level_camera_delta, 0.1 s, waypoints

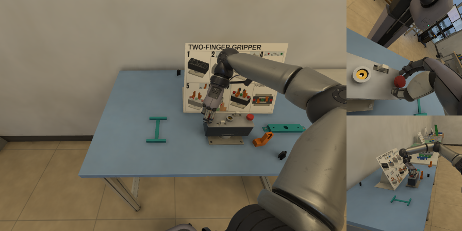R 138 426 368, 0 100 1, -51 1 -86, 31, tips 12 18 104, 20 61 106, 5 61 105, -9 33 55. Base. Head -20 49. Camera 539, 0 75 66, 100 0 0

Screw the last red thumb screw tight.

R498500499499460501490t500504500i500495500m501496500r500500498 B500500500 E502499
